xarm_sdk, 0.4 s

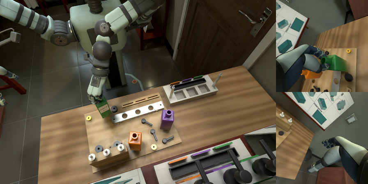R 475 -331 1138, 1 1 -100, 96 -29 0, 81, tips 13 -10 103, 18 89 104, 3 90 105, -11 90 102. L 480 -87 975, 0 0 -100, -80 60 0, 18, tips 13 -23 104, 20 -54 105, 5 -53 105, -8 -35 48. Base. Camera 852 -3 1536, -52 12 -84, 28 96 -3
right.set_servo_cartesian([475.1, -331.1, 1137.6, 179.8, -0.5, 73.3])
right.set_gripper_position(850)
right.move_thumb(12.5, -10.3, 103.3)
right.move_index(17.7, 89.0, 104.3)
right.move_middle(3.3, 89.6, 105.3)
right.move_ring(-10.5, 89.9, 102.2)
left.set_servo_cartesian([480.4, -86.8, 975.3, -180.0, 0.1, -127.0])
left.set_gripper_position(189)
left.move_thumb(12.8, -22.9, 104.2)
left.move_index(20.2, -53.5, 105.5)
left.move_middle(4.8, -53.2, 104.8)
left.move_ring(-8.1, -34.6, 48.1)
base.move(0.0, 0.0, 0.0)

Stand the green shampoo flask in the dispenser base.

right.set_servo_cartesian([475.4, -330.8, 1137.6, 179.7, -0.5, 73.4])
left.set_servo_cartesian([460.6, 13.0, 983.8, -180.1, 0.4, -96.3])
left.set_gripper_position(29)
left.move_thumb(13.8, -36.8, 100.1)
left.move_index(18.4, -44.6, 102.5)
left.move_middle(4.8, -47.2, 102.8)
left.move_ring(-9.1, -36.2, 46.5)
base.move(0.1, 0.0, 0.0)
